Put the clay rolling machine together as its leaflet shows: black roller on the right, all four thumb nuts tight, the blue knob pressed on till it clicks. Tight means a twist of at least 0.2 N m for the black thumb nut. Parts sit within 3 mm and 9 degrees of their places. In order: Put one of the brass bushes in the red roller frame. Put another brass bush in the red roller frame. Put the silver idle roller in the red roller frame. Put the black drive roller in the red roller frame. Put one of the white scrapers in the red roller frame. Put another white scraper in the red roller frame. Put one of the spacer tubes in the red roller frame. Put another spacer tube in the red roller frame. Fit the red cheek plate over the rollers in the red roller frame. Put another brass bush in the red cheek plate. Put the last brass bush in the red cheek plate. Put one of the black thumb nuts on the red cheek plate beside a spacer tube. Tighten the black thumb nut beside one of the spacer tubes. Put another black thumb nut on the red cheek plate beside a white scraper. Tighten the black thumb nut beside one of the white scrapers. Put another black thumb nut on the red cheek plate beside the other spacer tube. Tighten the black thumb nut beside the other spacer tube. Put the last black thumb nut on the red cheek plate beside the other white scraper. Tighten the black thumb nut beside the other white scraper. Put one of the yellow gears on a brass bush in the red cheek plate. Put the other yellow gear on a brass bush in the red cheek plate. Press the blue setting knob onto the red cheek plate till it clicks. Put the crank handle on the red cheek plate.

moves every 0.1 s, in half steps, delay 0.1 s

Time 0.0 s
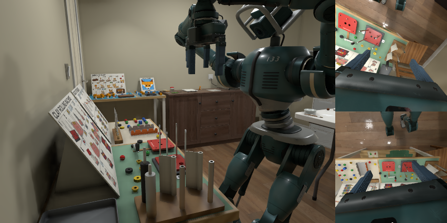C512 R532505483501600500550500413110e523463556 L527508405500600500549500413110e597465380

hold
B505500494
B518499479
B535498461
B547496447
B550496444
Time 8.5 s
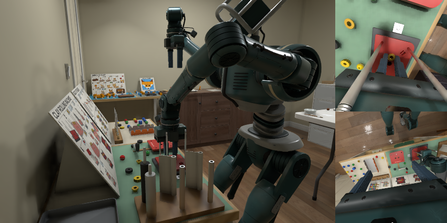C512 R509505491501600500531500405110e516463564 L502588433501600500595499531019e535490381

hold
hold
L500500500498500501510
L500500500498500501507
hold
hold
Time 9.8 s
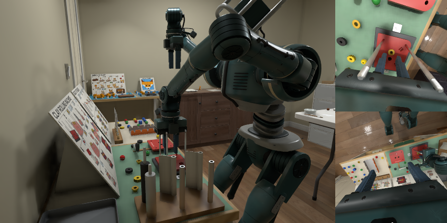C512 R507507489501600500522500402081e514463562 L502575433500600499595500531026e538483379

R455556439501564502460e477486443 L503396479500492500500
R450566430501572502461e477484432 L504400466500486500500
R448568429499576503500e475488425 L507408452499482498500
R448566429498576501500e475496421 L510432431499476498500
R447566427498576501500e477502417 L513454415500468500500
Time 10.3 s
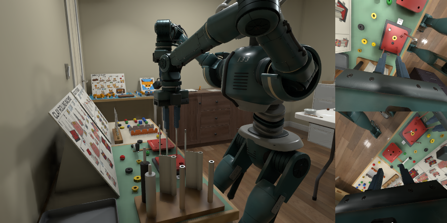C512 R495524471501600501459501409036e508460544 L504551422500600499590500544026e552472369

R449566426499576503500e477508414 L516474401500462500500
R449568426499576503500e478514412 L518480393500460500500
R447568427498576501500e481520409 L516484389500458500500
R447568427497576502500 L516486389499458498500e566532445
R450566427497574502500 L517486391499458498500
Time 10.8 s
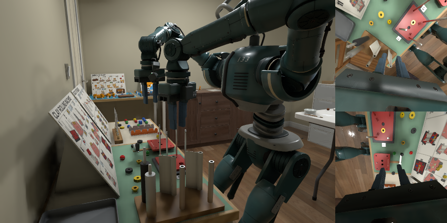C512 R481541452501600501410501456033e503464520 L508545394500600500568500573026e570474355

R451570429498572501500 L518486388499458498500e563542454
R460578443498558501500e483560430 L519484390498460501500e558534464
R471592459499544503500e477570450 L519486390500460500500
R483604478498526501500e478570469 L516484396499460498500e545530478
R493610490498510501500e476576485 L514486405499464498500
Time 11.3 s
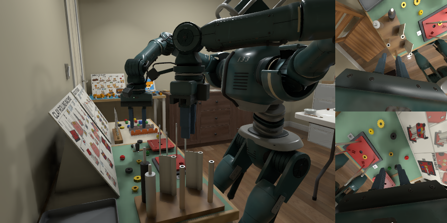C512 R472564439501600501400501503033e498481503 L513541365500600501535499593026e586484345

R498608497 L511492426497472499500
R500594500e484566494 L507492452498482501500
R500566500e489552498 L505496478
R498540501e493534500 L502498492499498498500
R498516501e497514502 L500500500
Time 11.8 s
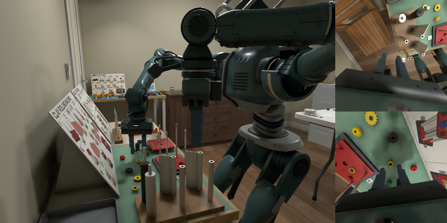C512 R472585439501600500400501503033e494496502 L515539353500600500521500598026e590486344

L499500503500500500500
hold
R502500499 L500500500
hold
hold
R501506502
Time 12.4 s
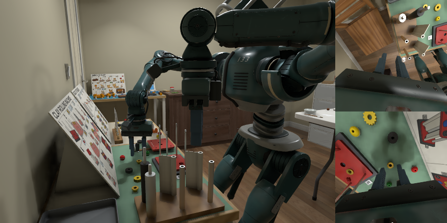C512 R472586439500600500400500503033e494497502 L515539353500600500521500598026e589486344

R504514502
R504524502499500498500
R501528502
R499524503
R501518502
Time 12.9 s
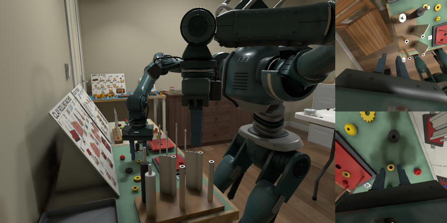C512 R473591439501600500400501503033e493500502 L515539353500600500521500598026e589486344

hold
hold
hold
R500500500500500500467
hold
hold
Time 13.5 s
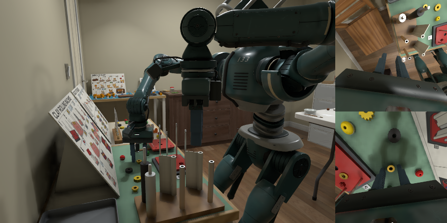C512 R473593439501600500400501503026e493501501 L515539353500600500521500598026e589486344

hold
hold
hold
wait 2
R502482499
R503458498
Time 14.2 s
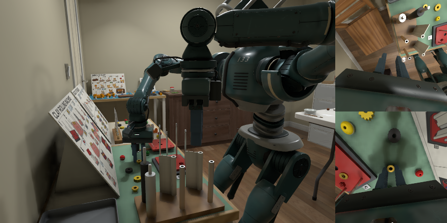C512 R473591439501600500400501503020e493500502 L515539353500600500521500598026e589486344

R509428496500498500500
R518406495502494499500
R529394490502490499500
R537392488500488500500
R543396486500486500500e519436507
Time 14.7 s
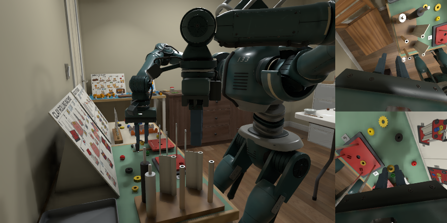C512 R479567437501600500400501497020e495485505 L515539353500600500521500598026e589486344

R547402484501486497500e523442502
R556434480501482497500
R564474477500480500500
R567526478500480500500
R565568479500480500500
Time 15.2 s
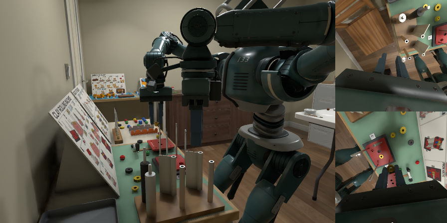C512 R494555432501600500402501480020e500476503 L515539353500600500521500598026e589486344

R559594481500482500500
R548598483500484500500
R531598489
R516590495499496498500
R504566499e499528484
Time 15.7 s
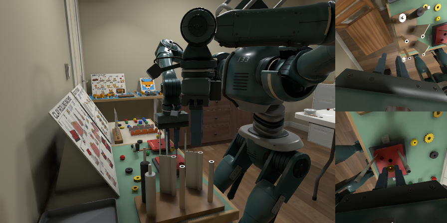C512 R505580429502600500405502470020e499489494 L515539353500600500521500598026e589486344

R501538502e501514490
R500514500
hold
hold
R500500500
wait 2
R498502501
R498506501
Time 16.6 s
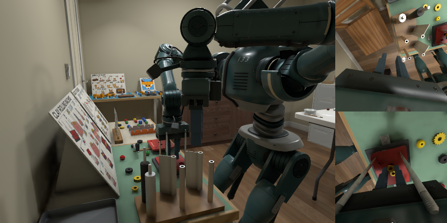C512 R505585429502600500405502469020e499491492 L515539353500600500521500598026e589486344

R498510501
R498512501
R498512501
R500512500
hold
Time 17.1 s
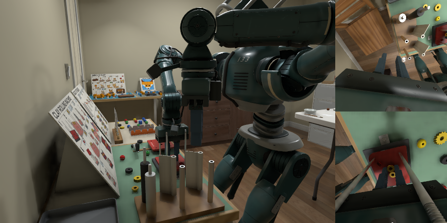C512 R505587429502600500405502470020e499493492 L515539353500600500521500598026e589486344

R500504500
hold
hold
R500502500
R500506500
hold
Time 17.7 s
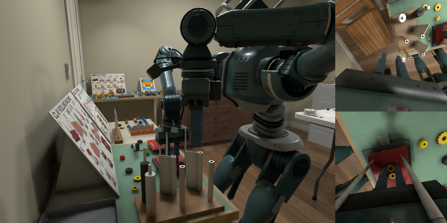C512 R505589429502600500405502470020e499493492 L515539353500600500521500598026e589486344

hold
hold
R500502500500500500510
R500502500500500500506
hold
hold
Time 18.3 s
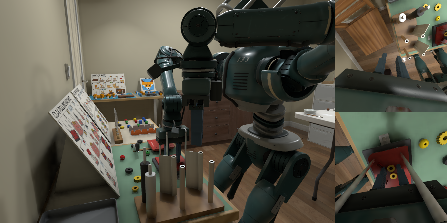C512 R505589429502600500405501470026e499493492 L515539353500600500521500598026e589486344

hold
hold
R500486500 L486508504500500500512
R500466500 L471516510
R498434501 L447526518
R499412506 L428534525
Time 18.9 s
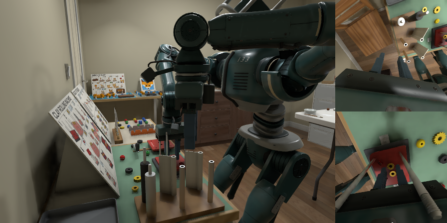C512 R505582429501600500405501469026e499489494 L509542355501600500521499598038e583485345

R495398510500502500500 L419542529
R489396519500504500500 L419546529
R485400531500506500500 L432548523
R480408542502510499500e506446556 L449546517
R472432559502514499500e503456567 L471536510
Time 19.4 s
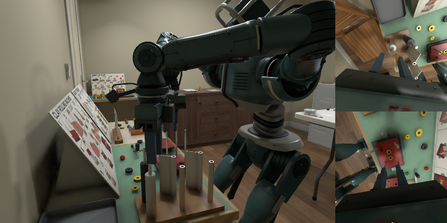C512 R501555436501600499403501474026e500474506 L491554362501600501521499598038e564488352

R464456576502516499500 L488522503
R455472592502518499500 L498510501
R450480599500520500500
R450484599500520500500
R452486598502520499500e509494590 L500500500
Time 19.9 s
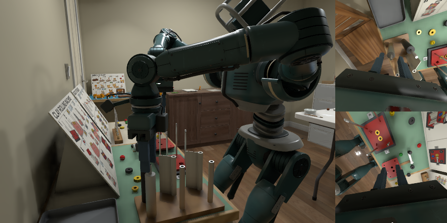C512 R490547459501600499400501491026e499469530 L489557362501600500521499598038e562489353

R450486599503520501500e515494586
R450486599501522502500e517500584
R451484601500522500500e519508583
R452484598502520499500e520514578
R454486597502518499500e516530576
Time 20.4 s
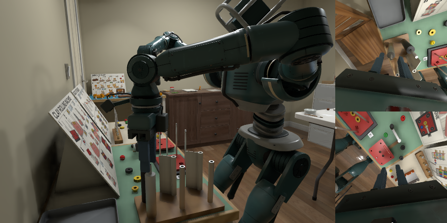C512 R477543486501600499400501510026e504471553 L489557362500600500521499598038e562489353

R457488588503518501500e515530567
R467490567501514502500
R478494543500510500500
R490496521
hold
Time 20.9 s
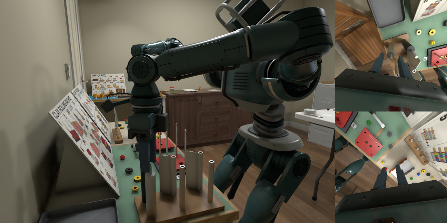C512 R469541501501600499402502521026e507476565 L489557362500600500521499598038e562489353

R500500500
hold
L500502500
L502508499
L504516499
L504526499
L502536499
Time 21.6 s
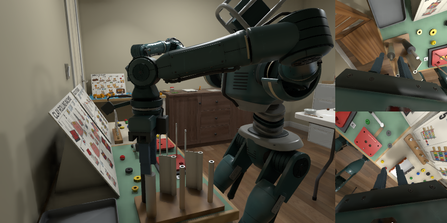C512 R469541501501600499402501521026e507476565 L490560362500600500521500598038e562490352

L502544499
L500544500
L500534500
L500522500
L500510500
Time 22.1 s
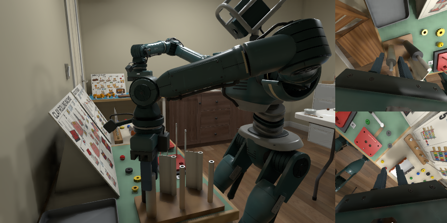C512 R469541501501600499402501521026e507476565 L490570362501600500521500598038e561494352

hold
hold
L500500500500502500462
hold
L500500500500500500500
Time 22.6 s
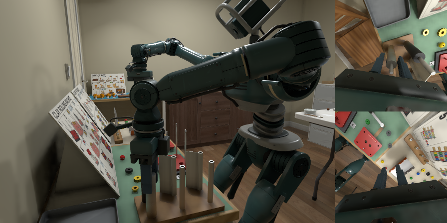C512 R469541501501600499402501521026e507476565 L490570362501600500522500598028e561495352

hold
hold
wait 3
L500484500
L500464500e504480502
L501434504e509466503
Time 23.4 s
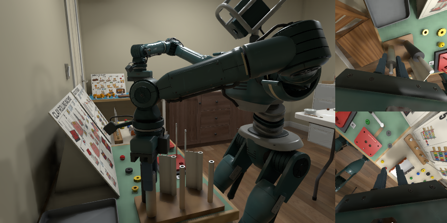C512 R469541501501600499402501521026e507476565 L490567362500600501521499598024e561493352

L501412509500504500500e510460505
L504398521500508500500
L507396533500512500500
L510404548500518500500
L512418562500524500500
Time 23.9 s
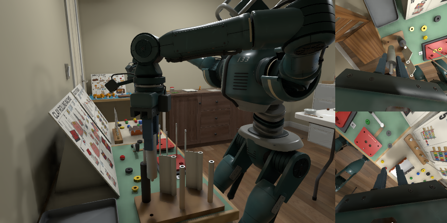C512 R469541501501600499402501521026e507476565 L491542369500600500530500595024e565482354

L517438580499530498500
L521454594499536498500
L522466600500538500500e490472521
L523472604502540499500e486472523
L522476607502540499500e480476528
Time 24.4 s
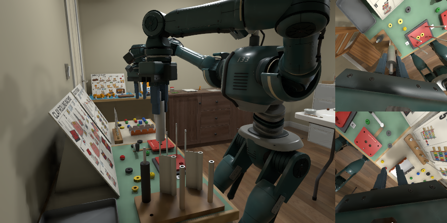C512 R469541501501600499402501521026e507476565 L497530393500600499559500581024e563475359

L522478607500540500500e476478530
L523486604500540500500e473482532
L523500597502538499500e469488532
L519530581502532499500e467502526
L514558562502524499500e467514519
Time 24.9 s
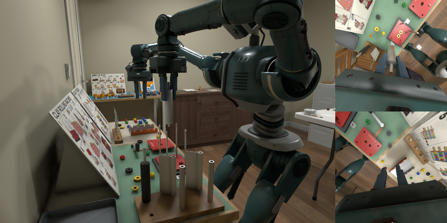C512 R469541501501600499402501521026e507476565 L503530420501600499583500555024e555471367

L509584539500514500500e469526511
L508602526500510500500e470536505
L504602517e472540504
L504592514502504499500e474536505
L504566509500504500500
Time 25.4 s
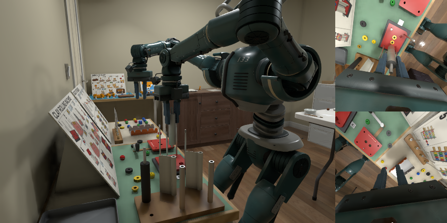C512 R469541501501600499402501521026e507476565 L504554427501600499588499548024e547480369

L502540503
L501516502
hold
hold
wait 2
L500502500
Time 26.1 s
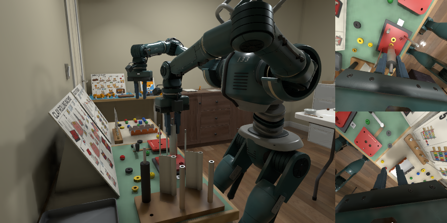C512 R469541501501600499402501521026e507476565 L504560427501600499588500547024e545482370

L500506500
L500514500
L500520500
L500520500
L500518500
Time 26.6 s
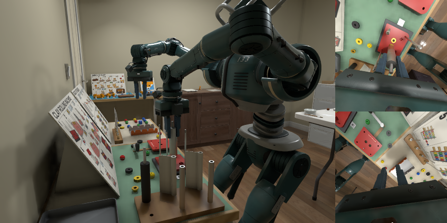C512 R469541501501600499402501521026e507476565 L504564428501600499588500547024e544484370

L500514500
L500510500
hold
L500500500
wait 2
L500504500
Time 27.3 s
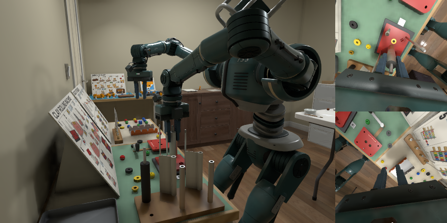C512 R469541501501600499402501521026e507476565 L504566427501600499588500547024e544485370

L500508500
L500508500
L500504500
L500502500
hold
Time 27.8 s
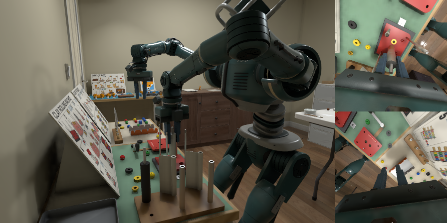C512 R469541501501600499402501521026e507476565 L504568427501600499588500547024e543486370

hold
L500500500500500500510
L500500500500500500509
hold
hold
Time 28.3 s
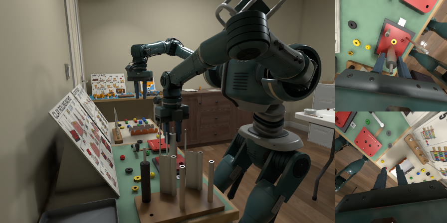C512 R469541501501600499402501521026e507476565 L504568428501600499588500547033e543486370

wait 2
L500480500500500500505
L500454500
L499422498
L497402495500498500500e527454494
L489404476502490499500e532458491
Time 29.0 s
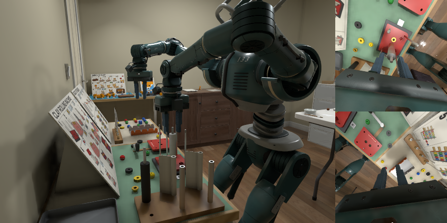C512 R469541501501600499402501521026e507476565 L504553427500600499588500547038e547479369

L481422453502482499500
L471452426500472500500
L464478404500462500500
L460492392500458500500
L459496390500458500500
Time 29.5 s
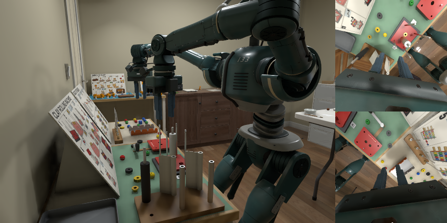C512 R469541501501600499402501521026e507476565 L496541407501600501572499569038e556478362

L458496391498458501500
L459498393498458501500e508506490
L463512403498462501500
L469532420498468501500
L479562447500478500500
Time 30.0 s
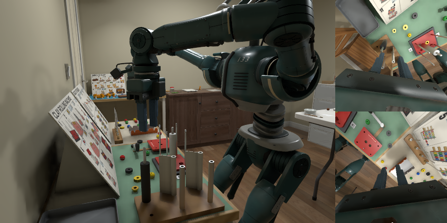C512 R469541501501600499402501521026e507476565 L486544381500600501543499590038e558482359

L489578472500488500500
L496566491
L499542498
L500518500
hold
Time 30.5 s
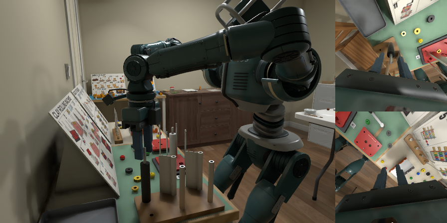C512 R469541501501600499402501521026e507476565 L485558377501600501538499592038e556488358

hold
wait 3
L502508499
L502516499
L502528499
L502536499
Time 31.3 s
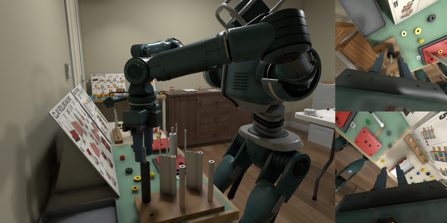C512 R469541501501600499402501521026e507476565 L485560377500600501538499592038e555489357

L502542499
L500542500
L500534500
L500522500
hold
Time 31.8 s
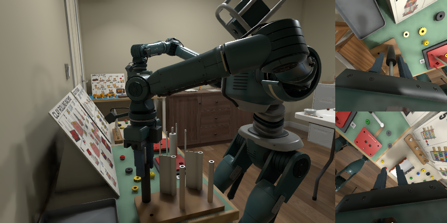C512 R469541501501600499402501521026e507476565 L485570377501600501538499592038e554494357

L500502500
L500500500
hold
L500500500500500500462
hold
hold
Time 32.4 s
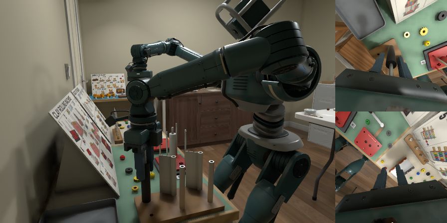C512 R469541501501600499402501521026e507476565 L485570377500600501538499592028e554494357

hold
hold
hold
L500484500
L500464500e502478503
L501432504
